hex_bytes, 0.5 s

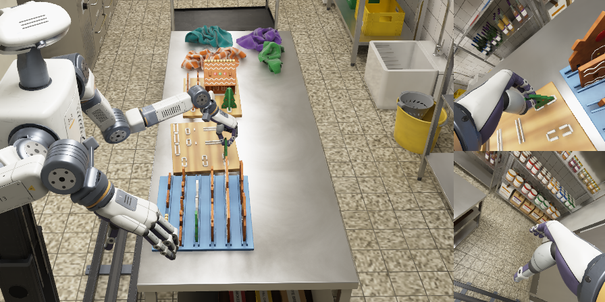R -154 760 746, 0 100 0, 100 0 1, 96, tips 15 -12 123, 21 106 124, 4 106 125, -13 107 122, -28 104 102. L 8 1238 1755, -3 100 0, -99 -3 -11, 2, tips 15 -37 124, 23 -54 125, 6 -54 125, -10 -43 57, -21 -40 52. Base. Camera 2189, 0 59 81, 100 -1 0

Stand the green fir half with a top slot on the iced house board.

80080080080080080000080080080080080080080080080080080080080080080080B7FA836800800800FB47F488E82980C7BD81C8047B3822800800800800800800800800800
